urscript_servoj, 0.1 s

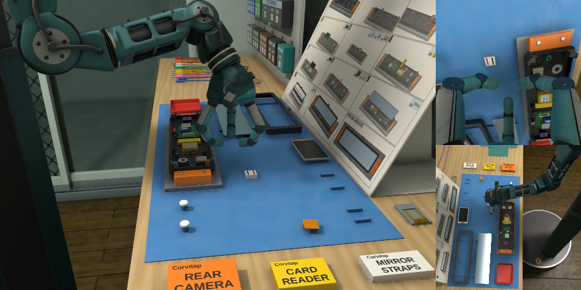R joints -52 0 100 -35 -80 -119, 331 226 56, -1 0 -100, -99 16 1, 35, tips 0 -26 136, 22 13 136, -22 13 136. Torso joints 787. Base. Camera 594 -423 370, -37 83 -41, 92 40 -2
servoj([-0.9143, 0.0031, 1.7373, -0.6033, -1.4021, -2.0731])
rq_move(194)
set_thumb([0.000, -0.026, 0.136])
set_index([0.022, 0.013, 0.136])
set_middle([-0.022, 0.013, 0.136])
set_torso([0.787])
set_base([0.000, 0.000, 0.0000])

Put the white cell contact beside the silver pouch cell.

servoj([-0.8255, 0.0144, 1.6995, -0.5506, -1.2788, -2.2019])
set_base([0.000, 0.000, -0.0001])
